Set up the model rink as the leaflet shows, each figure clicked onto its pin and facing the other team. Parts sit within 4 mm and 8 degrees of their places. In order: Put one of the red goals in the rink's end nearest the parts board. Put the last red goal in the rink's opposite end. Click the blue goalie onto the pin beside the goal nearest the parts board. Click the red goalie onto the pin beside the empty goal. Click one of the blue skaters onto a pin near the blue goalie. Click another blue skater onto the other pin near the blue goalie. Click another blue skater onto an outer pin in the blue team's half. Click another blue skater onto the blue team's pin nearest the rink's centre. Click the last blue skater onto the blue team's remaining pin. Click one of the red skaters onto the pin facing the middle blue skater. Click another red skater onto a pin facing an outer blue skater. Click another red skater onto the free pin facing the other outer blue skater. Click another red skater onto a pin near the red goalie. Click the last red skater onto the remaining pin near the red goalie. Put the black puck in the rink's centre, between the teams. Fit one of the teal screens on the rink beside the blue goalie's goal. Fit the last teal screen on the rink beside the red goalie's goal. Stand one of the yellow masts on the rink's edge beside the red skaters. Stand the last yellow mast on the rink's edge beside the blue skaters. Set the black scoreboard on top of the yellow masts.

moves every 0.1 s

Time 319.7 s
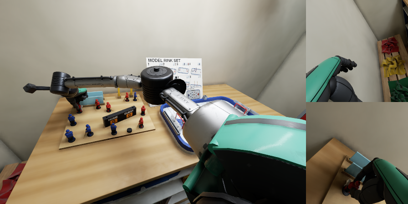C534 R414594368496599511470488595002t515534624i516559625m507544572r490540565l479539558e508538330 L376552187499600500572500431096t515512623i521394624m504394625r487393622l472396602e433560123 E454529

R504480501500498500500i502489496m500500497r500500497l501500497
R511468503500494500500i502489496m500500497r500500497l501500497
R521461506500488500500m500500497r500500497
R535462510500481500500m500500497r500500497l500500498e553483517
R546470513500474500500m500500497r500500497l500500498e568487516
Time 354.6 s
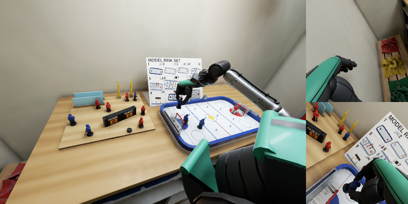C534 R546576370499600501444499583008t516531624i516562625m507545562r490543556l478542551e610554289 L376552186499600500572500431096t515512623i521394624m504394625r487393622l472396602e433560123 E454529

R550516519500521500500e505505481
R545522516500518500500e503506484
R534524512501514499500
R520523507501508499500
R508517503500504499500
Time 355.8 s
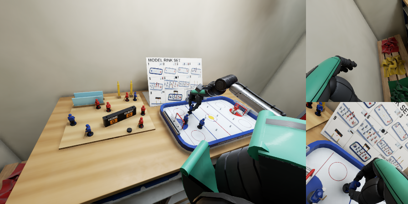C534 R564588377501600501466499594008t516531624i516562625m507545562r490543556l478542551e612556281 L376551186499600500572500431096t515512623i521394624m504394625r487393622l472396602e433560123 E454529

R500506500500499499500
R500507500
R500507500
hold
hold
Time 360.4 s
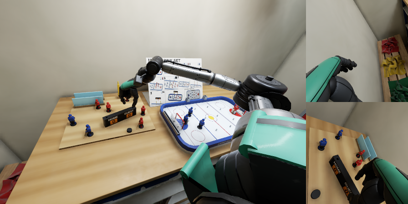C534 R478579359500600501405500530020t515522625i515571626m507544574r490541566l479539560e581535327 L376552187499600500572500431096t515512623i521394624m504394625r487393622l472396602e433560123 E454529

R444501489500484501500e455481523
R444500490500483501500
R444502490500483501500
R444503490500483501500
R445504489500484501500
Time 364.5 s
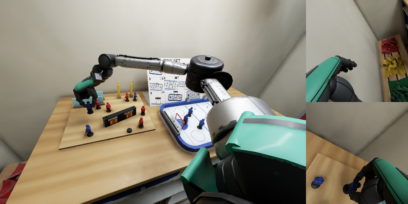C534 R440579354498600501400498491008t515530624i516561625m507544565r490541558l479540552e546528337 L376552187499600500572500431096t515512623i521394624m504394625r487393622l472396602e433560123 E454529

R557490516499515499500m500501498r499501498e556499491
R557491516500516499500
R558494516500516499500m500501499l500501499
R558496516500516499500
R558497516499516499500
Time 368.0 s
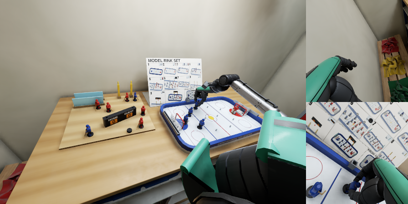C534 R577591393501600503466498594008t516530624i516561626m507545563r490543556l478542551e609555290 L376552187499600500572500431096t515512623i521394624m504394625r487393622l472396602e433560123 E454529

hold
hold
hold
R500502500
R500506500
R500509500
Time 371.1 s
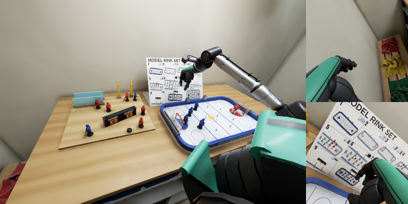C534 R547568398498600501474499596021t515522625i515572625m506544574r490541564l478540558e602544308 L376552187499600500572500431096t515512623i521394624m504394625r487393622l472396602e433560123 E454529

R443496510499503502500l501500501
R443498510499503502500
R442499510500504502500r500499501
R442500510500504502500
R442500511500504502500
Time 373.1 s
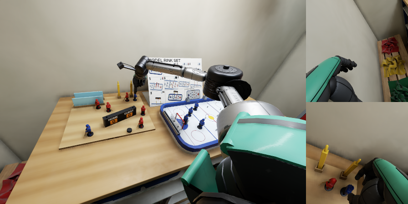C534 R481588409491600499488500599020t515522625i515572625m506543574r490540566l479540559e559534336 L376552187499600500572500431096t515512623i521394624m504394625r487393622l472396602e433560123 E454529

R501518499501499500500e499501501
R500519499
R500514499
R500508500
hold
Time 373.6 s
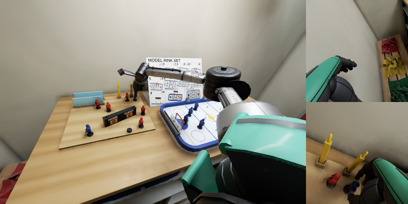C534 R482595409491600500487499599020t515522625i515572625m506543574r490540566l479540559e559535336 L376552186499600500572500431096t515512623i521394624m504394625r487393622l472396602e433560123 E454529

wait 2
R500501500t500506500i500496500
R500502500
Rt500506500
R500500500499499500500t500505500i500496500
Rt500505500
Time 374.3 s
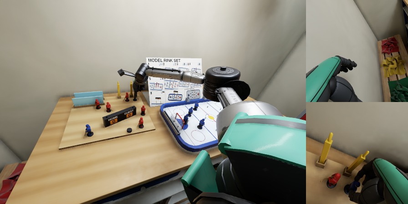C534 R482596409491600499487500599012t515529625i516568625m506543574r490540566l479540559e559535336 L376552186499600500572500431096t515512623i521394624m504394625r487393622l472396602e433560123 E454529

R500500500500500500500t500505500i500496500
Rt500505500i500496500
Rt500504499i500497499
R500498500t501509497i501491498m500500498r500501498l500500499
R500495500t501514494i502486495m500500497r500500497l500500497
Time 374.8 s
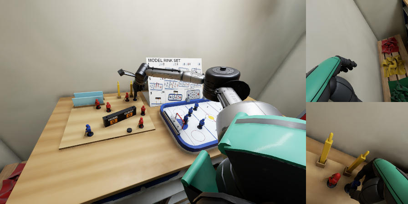C534 R481596409491600499487500599007t515532625i515566625m506543574r490540566l479540559e559535336 L376552187499600500572500431096t515512623i521394624m504394625r487393622l472396602e433560123 E454529

R500488500t501515494i502485495m500500497r500500497
R501479500t501515495i502484495m500500497r500500497
R502466499m500500497r500500497l501501498
R503454499m500500497r500500497l501501498
R507446497m500500497r500500497l501501498
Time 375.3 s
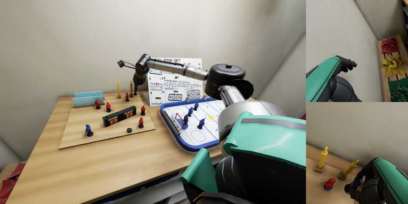C534 R482583409491600499487499599006t515533624i515564625m506543569r490540561l479540555e561532335 L376552186499600500572500431096t515512623i521394624m504394625r487393622l472396602e433560123 E454529

R512444496500499500500m500500497r500501497l500500498
R522449492e519489493
R533458489500498500500m500500497r500501498l500500498
R545474484500497500500
R553491481499497499500
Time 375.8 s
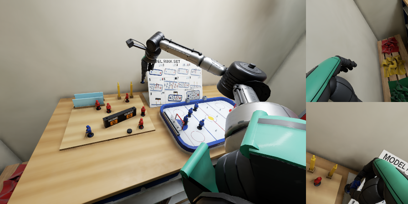C534 R495561404491600500484499599006t515533624i515564625m507543565r490541558l479541552e573530331 L375553187499600500572500431096t515512623i521394624m504394625r487393622l472396602e433560123 E454529

R556499480499497499500m500501498r500501499l500501499
R556500481499497500500
R556501480500496500500e540523469
R556500480500496500500r499501499e535525467
R556501480499497500500e531525466
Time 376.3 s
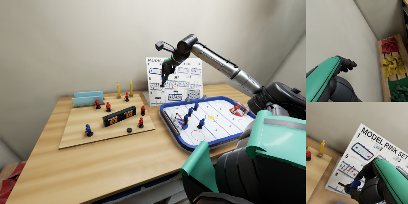C534 R524560394491600500478498598007t515533624i515564625m507544563r490542557l478542551e595539316 L376551186500600500572500431096t515512623i521394624m504394625r487393622l472396602e433560123 E454529

R556499480499497500500e527525465
R556502480499496500500
R556504480500496499500
R556506480500497499500
R555508480499497500500e514520464
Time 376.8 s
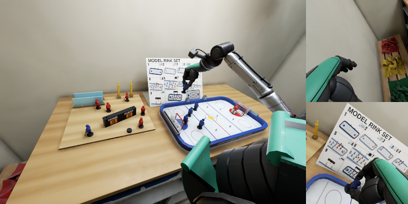C534 R552562384491600499472498596007t515533624i515564625m507544563r490543556l478542551e606552298 L376552187499600500572500431096t515512623i521394624m504394625r487393622l472396602e433560123 E454529

R554513481499497500500e510520466
R553518481500497500500e507521466
R550524482500497500500e505519466
R545531484e503518466
R535538488500498499500e500516473
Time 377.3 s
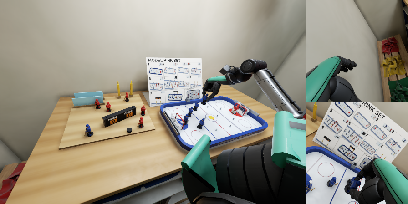C534 R578572375490600499468498595007t515533624i515564625m507544563r490543556l478542551e610562280 L376552187499600500572500431096t515512623i521394624m504394625r487393622l472396602e433560123 E454529

R524541491499498499500
R513535495
R506526498500500500500
R502514500
R500505500
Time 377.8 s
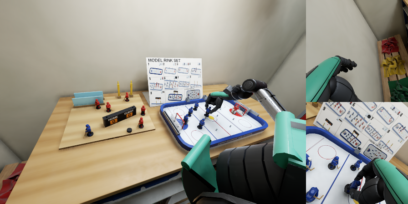C534 R586588372491600498466499594007t515533624i515564625m507544563r490543556l478542551e610566272 L376552186499600500572500431096t515512623i521394624m504394625r487393622l472396602e433560123 E454529

R499500500
hold
hold
hold
R501501499501499501500
R501503498502498501500
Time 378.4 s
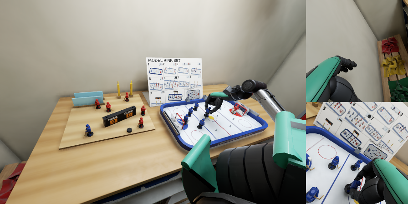C534 R585588372491600499466498594007t515533624i515564625m507544563r490543556l478542551e610567272 L376552187499600500572500431096t515512623i521394624m504394625r487393622l472396602e433560123 E454529

R501506498502498501500
R501507499
R501507500
R500507500
hold
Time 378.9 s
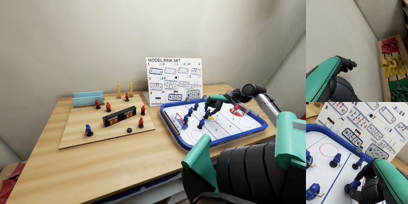C534 R586591372490599500464496593007t515533624i515564625m507544563r490543556l478542551e609568270 L376552186499600500572500431096t515512623i521394624m504394625r487393622l472396602e433560123 E454529

hold
R500500500t500515495m500501500
hold
hold
hold
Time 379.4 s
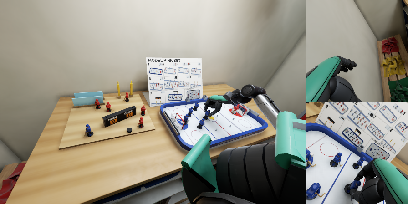C534 R586592372490599500464496593007t514533624i515564625m507545563r490543556l478542551e609568270 L376552186499600500572500431096t515512623i521394624m504394625r487393622l472396602e433560123 E454529

R500502500e498504501
R500505500
R500509500
R500511499
R501510499
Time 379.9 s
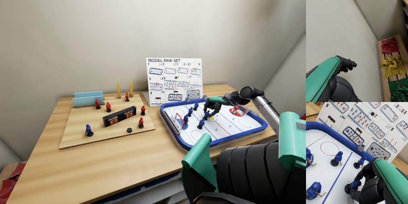C534 R586594372490599501464495593007t514533624i515564625m507545563r490543556l478542551e609570270 L376552187499600500572500431096t515512623i521394624m504394625r487393622l472396602e433560124 E454529

R501508500
R501503501
R501498501
R501497500
hold
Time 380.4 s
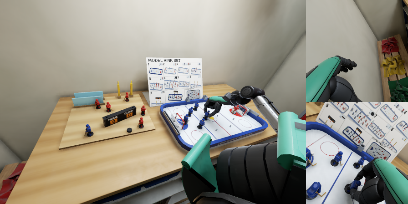C534 R586593372490599500464496593007t515533624i515565625m507545563r490543556l478542551e609569269 L376552186499600500572500431096t515512623i521394624m504394625r487393622l472396602e433560123 E454529

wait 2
R500500500t501507498i501492498
Rt500499500i500499500
R501500500i500501500
Rt500499500i500502500
Rt500498500i500502500
R500498500t500497500i500502500
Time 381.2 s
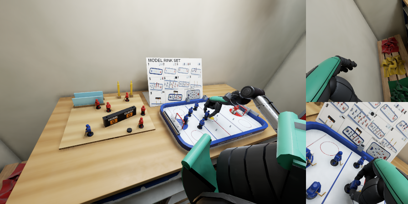C534 R586593372490599500464496593010t515531624i515567625m507545563r490543556l478542551e609569270 L376552187499600500572500431096t515512623i521394624m504394625r487393622l472396602e433560123 E454529

R500489500t500497500i500502500
R498478500500499500500t500496500m500499503r500499502l500499502e501496507
R492469498500497500500t500496500m500498507r501497503l501498503e502494509
R482467496500494500500m500498507r500498506l501498505e502493511
R466477492500489500500m500499507r500499504l500500504e501496509
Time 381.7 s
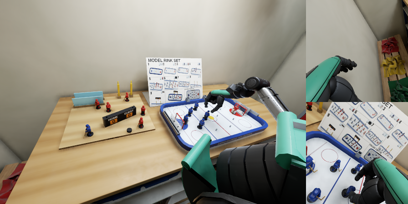C534 R583582371490599500461496592016t514526624i515569625m507543569r490540560l479540554e610567273 L376552186499600500572500431096t515512623i521394624m504394625r487393622l472396602e433560123 E454529

R451488489501485499500m500500502r500500503l500500503e500498508
R444496486501482500500m500500502r500500502e499500508
R443497485501481500500m500500502r500500502l500500502e499499510
R442497485501481500500r500500502e498498514
R443498486501481500500r500500502e498497517
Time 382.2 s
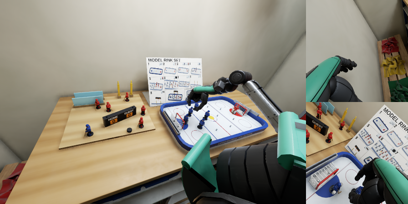C534 R556579364492600499435495576016t514525624i515570625m507543573r490540564l478540558e609566278 L376552186499600500572500431096t515512623i521394624m504394625r487393622l472396602e433560123 E454529

R443499486501481501500m499501501r500500502e498496519
R443500486501482501500l501499501e497494522
R442499486502482501500e495492526
R443499486502481501500m500500501e494489529
R444500485501481501500e492487532
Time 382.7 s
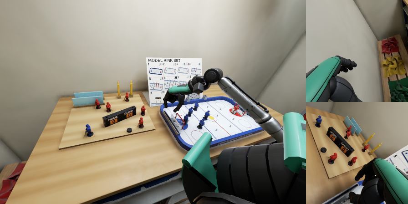C534 R527578357492600499414493550016t514525624i515570625m506543574r490540566l479539559e607562290 L376552186499600500572500431096t515512623i521394624m504394625r487393622l472396602e433560123 E454529

R444500485501481501500e489484535
R443500486501482501500e487480537
R443500486501482502500e483475539
R443500486501482502500e479471540
R443501486502481502500
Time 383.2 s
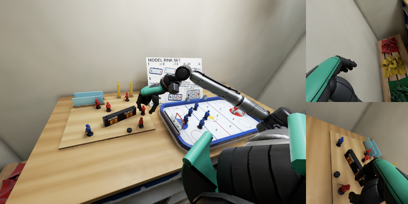C534 R498578348491600498402492520016t514525624i515570625m506543574r490540566l479539559e599550310 L376551186499600500572500431096t515512623i521394624m504394625r487393622l472396602e433560123 E454529

R443501487502481502500
R443502487501482502500
R443503487501482502500
R443504486501482502500
R443505486501482502500
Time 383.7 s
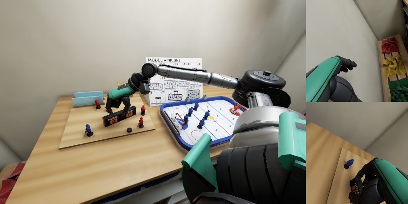C534 R469580341491599497401490487016t514525624i515570625m506543574r490540566l479539559e579531328 L376551186499600500572500431096t515512623i521394624m504394625r487393622l472396602e433560123 E454529

R444506487501482502500
R448508488501483503500
R453511490501485503500
R466513493501489502500
R478513496500493501500
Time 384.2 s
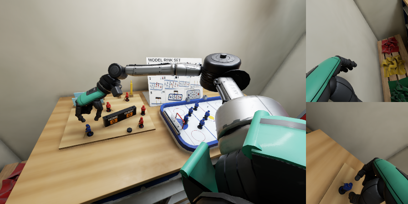C534 R445585334490599495409489460016t514525624i515570625m506543574r490540566l479539559e553526336 L376551186499600500572500431096t515512623i521394624m504394625r487393622l472396602e433560123 E454529

R490508498500497501500
R497503499
hold
hold
R500510501e500501500
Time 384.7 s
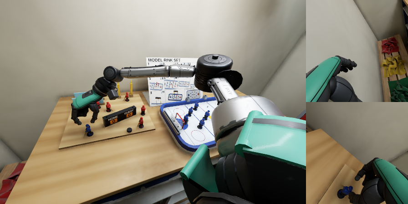C534 R442587334489599495410488458016t514525624i515570625m506543574r490540566l479539559e549527337 L376551186499600500572500431096t515512623i521394624m504394625r487393622l472396602e433560123 E454529

R500519501500500501500e497505501
R501521501e498506501
R501516500
hold
R500502500
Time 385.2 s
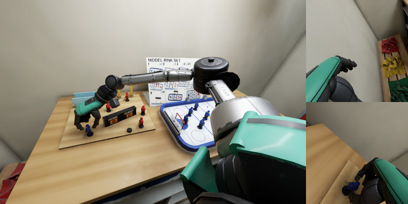C534 R442595334488599495410487458016t514525624i515570625m506543574r490540566l479539559e549530337 L376552186499600500572500431096t515512623i521394624m504394625r487393622l472396602e433560123 E454529

hold
hold
R500500500500499499500t501501500i500497500
R500501500t501504500i500495500
hold
Ri500495500
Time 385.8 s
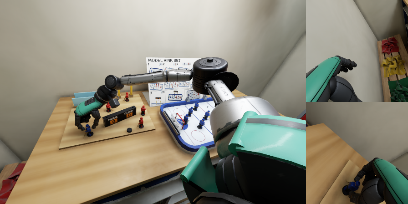C534 R442595334489599495411488457012t515528624i515566625m506543574r490540566l479539559e548530337 L376552186499600500572500431096t515512623i521394624m504394625r487393622l472396602e433560123 E454529

R500500500t500503500i500495500
Ri500495500
Rt500503501i501495500
Rt500503500i501495500
R500498500t500504500i500498500
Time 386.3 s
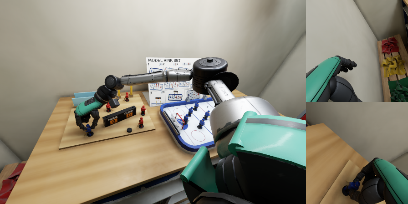C534 R442595334489599495411488457005t515531625i516560626m506543574r490540566l479539559e548530337 L376552186499600500572500431096t515512623i521394624m504394625r487393622l472396602e433560123 E454529

R500495500t500501499i500497499
R501488500t500506498i501493497m500500499r500500499l500500499
R503481501500502500500t501510497i502488496m500500497r500500497l500500497
R511471507500507500500t501513496i502488496l501500497
R521465513500514500500t501513496m500500497r500500497
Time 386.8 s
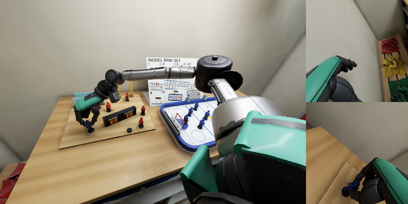C534 R444588335489599495409488461003t515532624i516557625m506543572r490540564l479539557e552528337 L376552186500600500572500431096t515512623i521394624m504394625r487393622l472396602e433560123 E454529

R533466521500521500500m500500497r500500497l501501498e544488488
R542472524500527500500m500500497l500500498
R547479525500530500500m500500497r500500497l500500498
R549484524500532500500m500500497r500500497l500500498
R550488523500533500500
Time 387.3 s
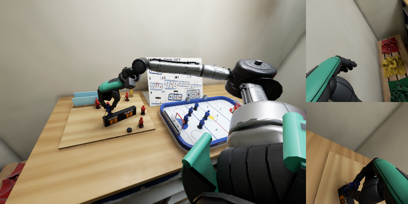C534 R465575347487599501401487505003t515533624i516557625m506544568r490540560l479540554e577528329 L376551186499600500572500431096t515512623i521394624m504394625r487393622l472396602e433560123 E454529

R550490522499533499500m500500497r500501498l500501498
R550492520499533499500
R551494518500533499500m500500497r500501498l500501498
R551496516500533499500
R552497515500533499500
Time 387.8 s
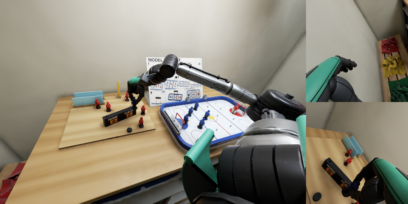C534 R490571357488599507420487559003t515533624i516557625m506544564r490541557l478541551e595545316 L376551186499600500572500431096t515512623i521394624m504394625r487393622l472396602e433560123 E454529

R552498513500533498500m500501499r499502499l500501499
R552499510500533498500
R552499508500533499500
R552499507500533499500
R553500505499533498500e509514481
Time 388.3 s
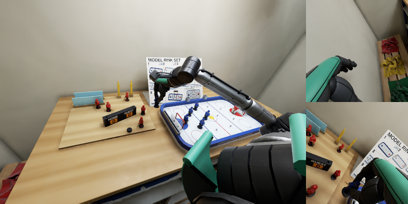C534 R516570362493599511465487593003t515533624i516557625m506545563r490542556l478542550e603554303 L376551186499600500572500431096t515512623i521394624m504394625r487393622l472396602e433560123 E454529

R553500502499533498500e506514483
R553500500500533499500
R553500499500533499500
R554500497499533498500
R554500495499533498500
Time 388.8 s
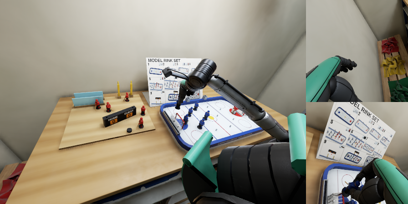C534 R543571363500599512522488597003t515533624i516557625m506545563r490542556l478542550e606560294 L376552187499600500572500431096t515512623i521394624m504394625r487393622l472396602e433560123 E454529

R554501493499533499500e510491483
R554503491499533499500e514479480
R555504489499533499500e514475478
R554506487499533498500e513474478
R554510486499533499500e511471476 Le501498499
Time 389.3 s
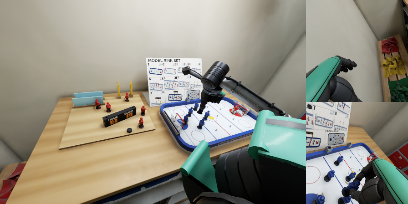C534 R570573358506599509571489570003t515533624i516557625m506545563r490542556l478542550e612553283 L376552187499600500572500431096t515512623i521394624m504394625r487393622l472396602e433560123 E454529

R553515485499532499500e510468476
R546522485499527499500e508468476
R536525487500522499500e505467482
R523526491500514499500e502472491
R512522496500507500500e500479497
